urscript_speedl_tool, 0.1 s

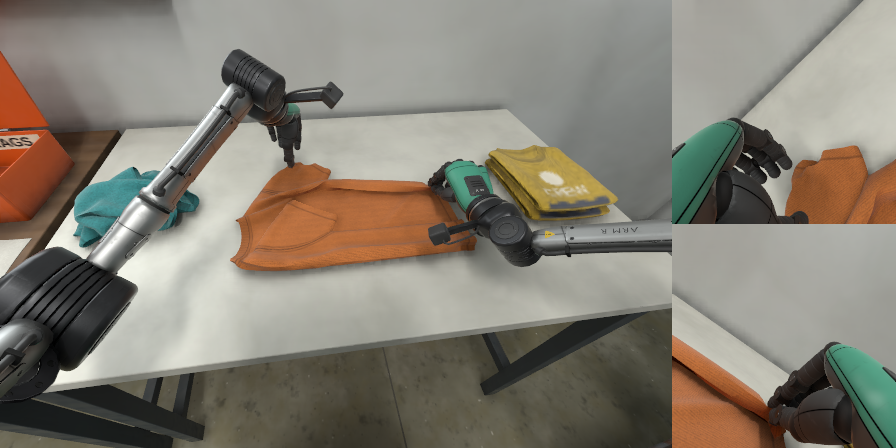R 215 389 458, -10 74 67, -10 -67 73, 0, tips 16 45 125, 22 55 127, 5 50 127, -13 47 122, -28 49 110. L -85 341 506, 0 100 7, -4 7 -100, 42, tips 15 -18 124, 21 -75 125, 4 -75 125, -13 -76 122, -27 -78 109. Base. Head -4 36. Camera 422, 1 74 67, 100 -1 0

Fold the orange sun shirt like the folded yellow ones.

speedl(in_tool([0.000, 0.000, 0.000, 0.00, 0.00, 0.00]), a=5) # right
rq_move(254) # right
set_thumb([0.000, 0.000, 0.000]) # right
set_index([0.000, 0.000, 0.000]) # right
set_middle([0.000, 0.000, 0.000]) # right
set_ring([0.000, 0.000, 0.000]) # right
set_little([0.000, 0.000, 0.000]) # right
speedl(in_tool([-0.004, -0.053, 0.066, -0.12, -0.08, 0.07]), a=5) # left
rq_move(146) # left
set_thumb([0.000, 0.000, 0.000]) # left
set_index([0.000, 0.000, 0.000]) # left
set_middle([0.000, 0.000, 0.000]) # left
set_ring([0.000, 0.000, 0.000]) # left
set_little([0.000, 0.000, 0.000]) # left
set_base([0.000, 0.000, 0.00])
set_head([0.00, 0.00])
